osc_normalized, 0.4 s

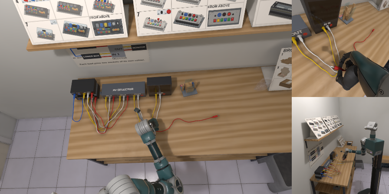R 318 -439 76, 29 29 -91, -14 -93 -35, 0, tips 17 35 106, 22 55 108, 7 45 62, -10 43 56, -22 42 51. Base. Camera -26 -304 1276, 38 -19 -91, -62 -78 -10

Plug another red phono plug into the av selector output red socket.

[0.471, -0.229, -0.168, 0.100, 0.012, -0.578, 0.99, 0.008, -0.002, 0.000, 0.006, -0.005, -0.002, 0.000, 0.000, 0.000, 0.000, 0.000, 0.000, 0.000, 0.000, 0.000, 0.000, 0.000, 0.000]
